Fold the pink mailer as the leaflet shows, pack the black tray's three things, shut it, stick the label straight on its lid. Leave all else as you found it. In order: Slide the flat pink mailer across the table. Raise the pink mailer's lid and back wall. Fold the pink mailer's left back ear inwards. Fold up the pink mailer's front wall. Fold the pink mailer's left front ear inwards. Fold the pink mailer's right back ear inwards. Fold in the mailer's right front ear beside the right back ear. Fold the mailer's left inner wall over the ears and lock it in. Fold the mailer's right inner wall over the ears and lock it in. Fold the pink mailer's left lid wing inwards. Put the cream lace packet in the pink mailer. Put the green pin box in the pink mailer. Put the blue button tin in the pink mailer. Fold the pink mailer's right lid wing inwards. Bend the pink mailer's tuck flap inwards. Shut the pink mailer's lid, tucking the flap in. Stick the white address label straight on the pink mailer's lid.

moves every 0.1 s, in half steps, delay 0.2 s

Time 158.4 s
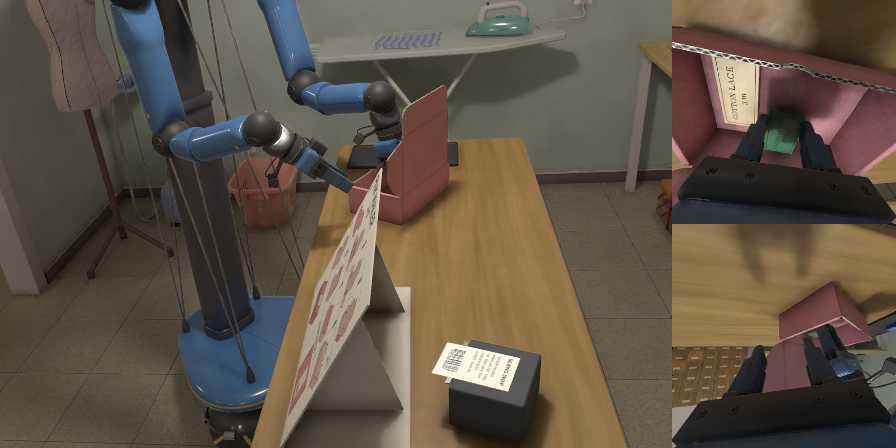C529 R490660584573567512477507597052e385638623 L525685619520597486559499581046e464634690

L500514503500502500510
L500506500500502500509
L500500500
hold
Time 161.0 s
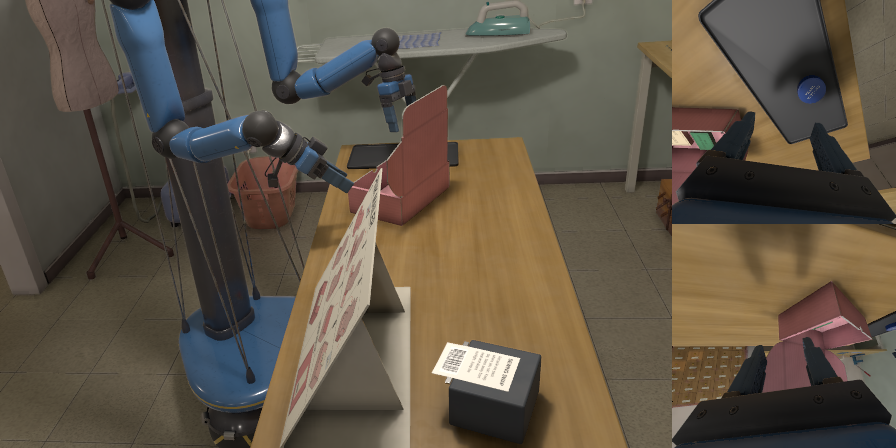C529 R490660584573567513477507597052e385638623 L531667687515598488574497568078e449639711

L503510523503504500500
L500504511
hold
hold
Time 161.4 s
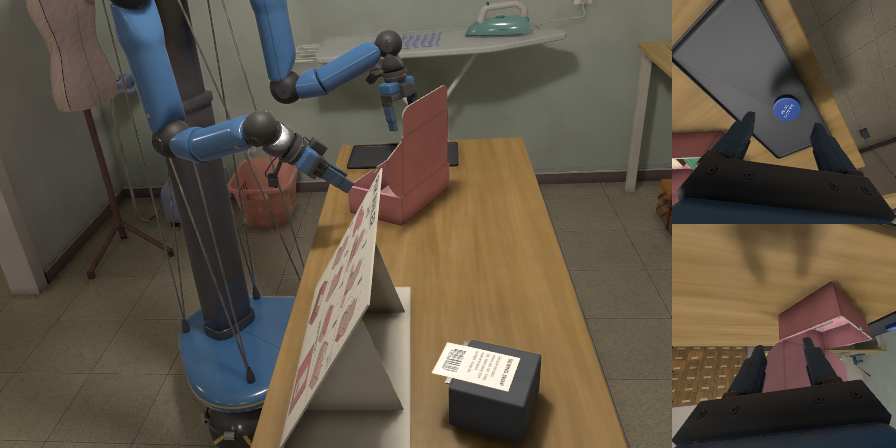C529 R490660584573567513477507597052e385638623 L532671696514598489577496563078e448639712

hold
L503510500501506501500
L506520497503512503500
L510530496504520504500
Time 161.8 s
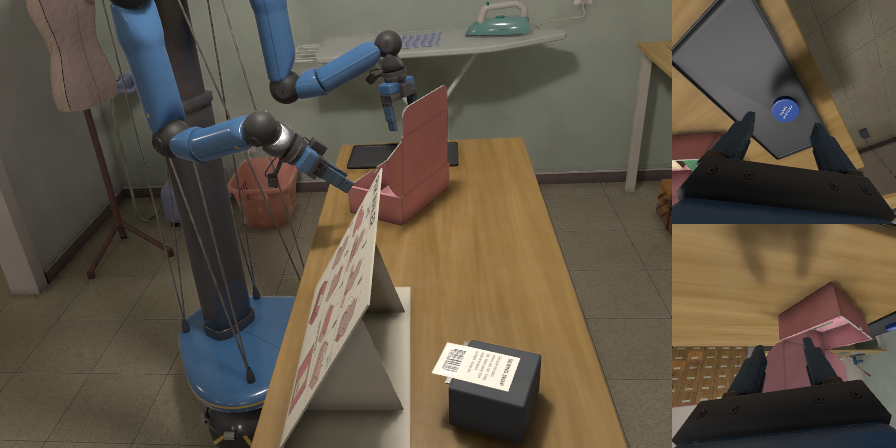C529 R490660584573567512477507597052e385638623 L532671696513599489579496562078e449639712

L513542496504526507500
L513548496506526508500
L513546496506522506500
L507542496503514503500
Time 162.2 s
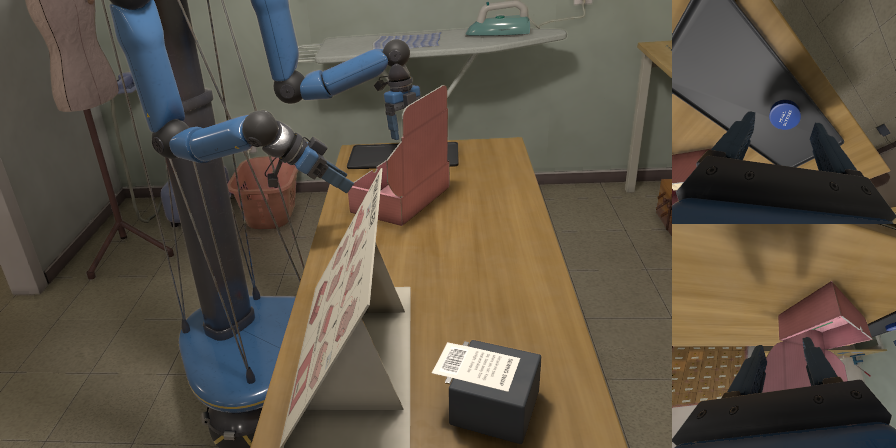C529 R490660584573567512477507597052e385638623 L534680695507599491588498547078e453638711

L503536497501508501500
L501524499
L501514499
hold
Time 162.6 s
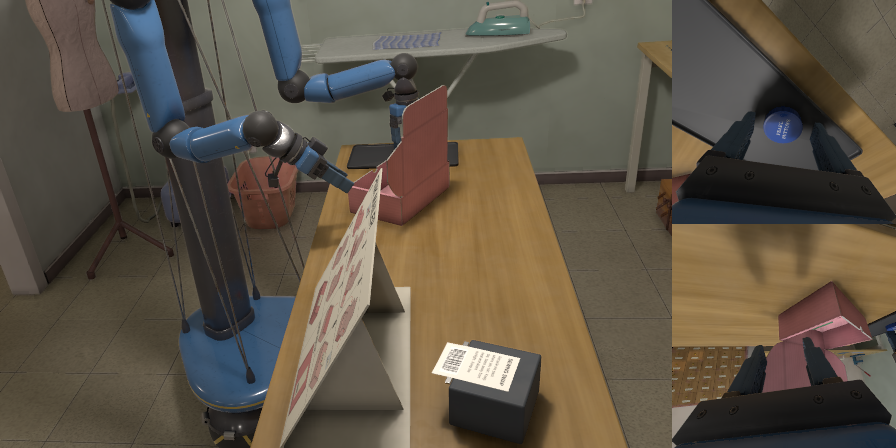C529 R490660584573567513477507597052e385638623 L536688695504600492592499540078e454638711

L500502500
L500500500500500500497
L500500500500500500496
hold
hold
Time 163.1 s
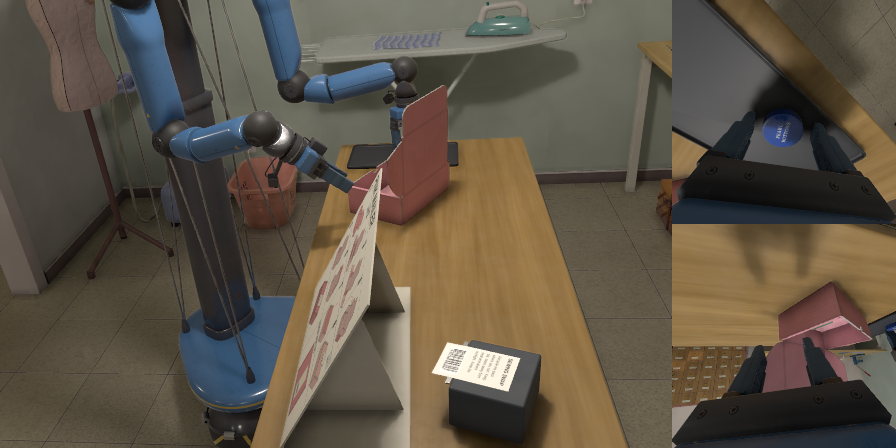C529 R490660584573567513477507597052e385638623 L536689694504600492592499540078e454638711

hold
L500498500500500500497
hold
L500500500500500500497
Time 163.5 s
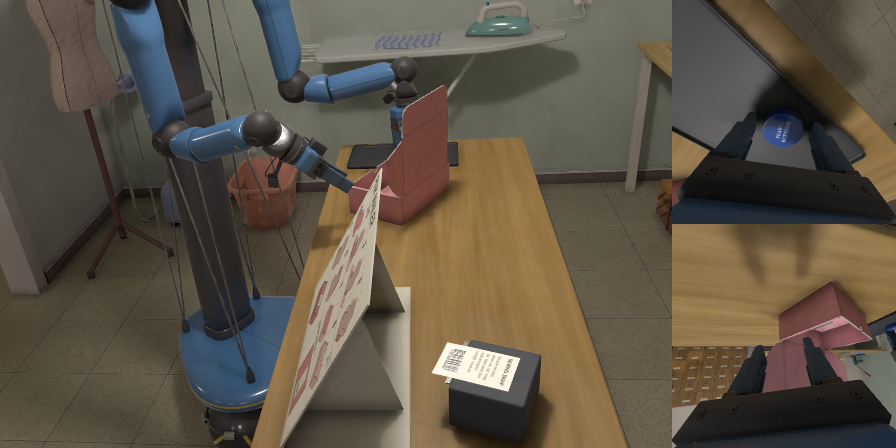C529 R490660584573567513477507597052e385638623 L536689694504600492592499540071e454638711

hold
L500500500500500500497
hold
L500500500500500500497
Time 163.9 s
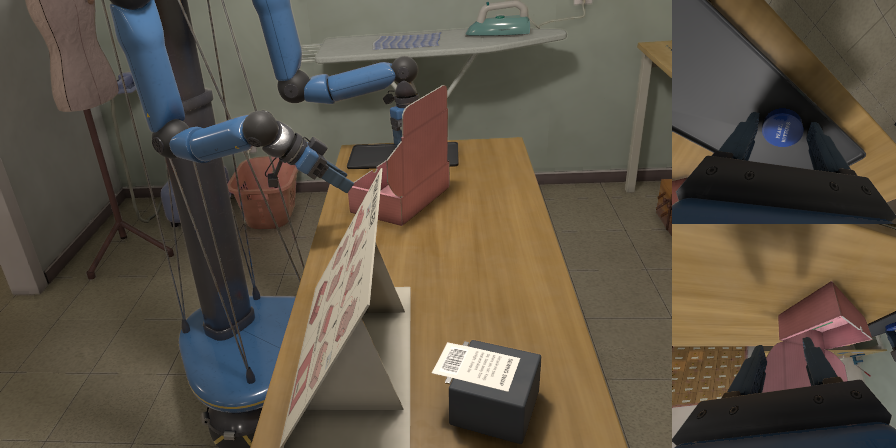C529 R490660584573567513477507597052e385638623 L536689694504600492592499540065e454638711

hold
L500498500500500500497
hold
L500500500500500500497
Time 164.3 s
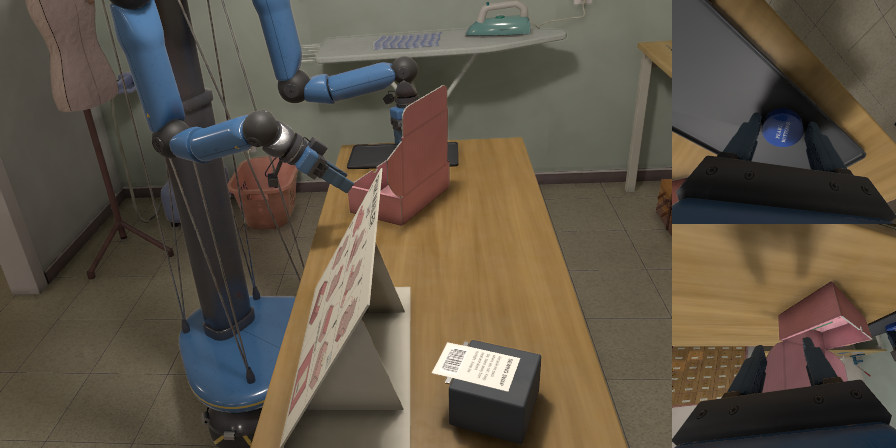C529 R490660584573567513477507597052e385638623 L536689694504600492592499540059e455638711

hold
L499500501500500500497
hold
L500498500500500500497
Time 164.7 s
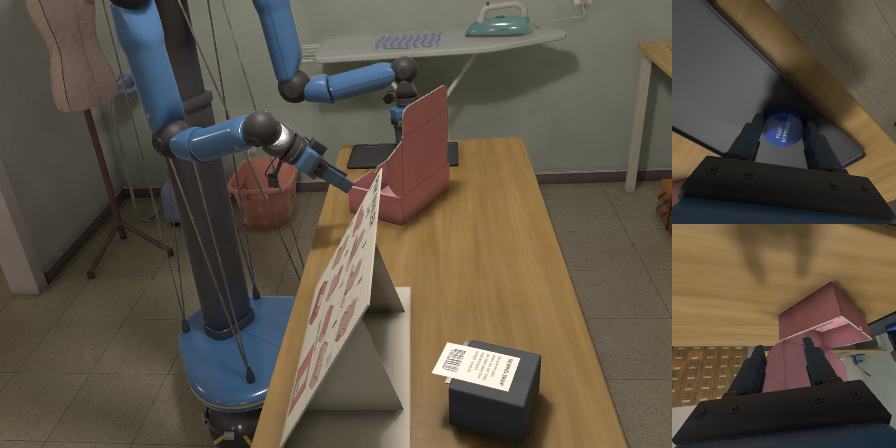C529 R490660584573567513477507597052e385638623 L536689694504600492592499540053e455638711

hold
hold
hold
hold
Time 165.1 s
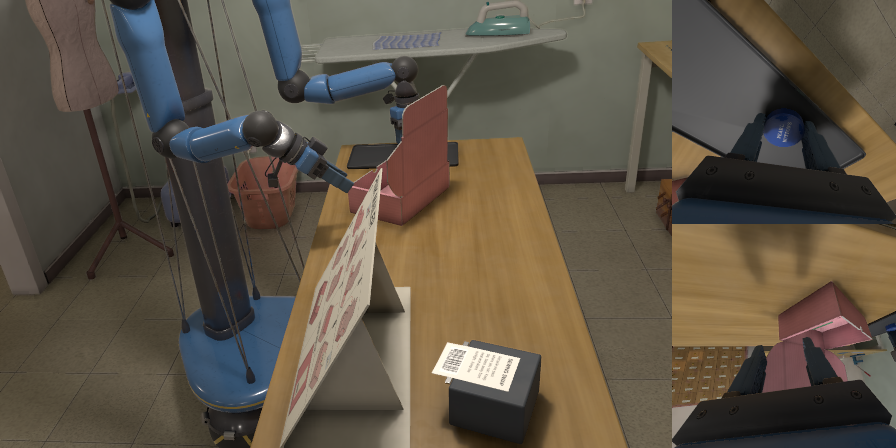C529 R490660584573567513477507597052e385638623 L536689694504600492592499540052e455638711

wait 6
L499498499499500499500
L499488499497500497500
L499474501496500496500
L499458501494500492500
L499446501493500490500
L497454500494500492500
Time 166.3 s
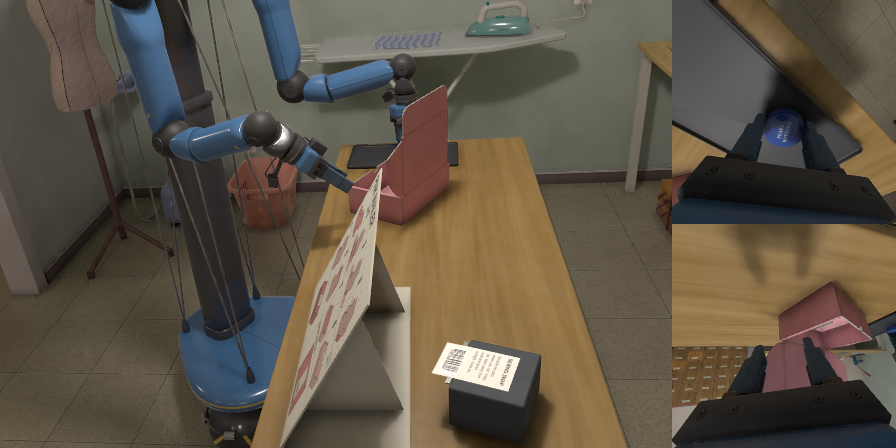C529 R490660584573567513477507597052e385638623 L536685694507599490591498540052e452638711

L500468500496500496500
L500484500497500497500
hold
hold
